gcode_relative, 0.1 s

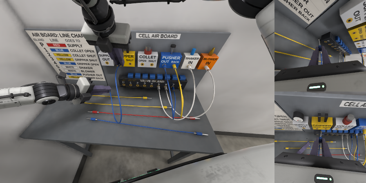R 528 -29 271, 44 -17 -88, -41 -91 -3, 13. L 547 61 99, 48 -66 -57, 4 -63 77, 13. Base. Head -13 47. Camera 147 -18 483, 66 -16 -73, -23 -97 0

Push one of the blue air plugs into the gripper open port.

T1 G91 G1 X0.4 Y0.0 Z0.0 A-0.3 B-0.2 C0.4 S0.0
T2 G91 G1 X-2.0 Y-17.9 Z-2.9 A-2.4 B0.1 C-3.1 S0.0
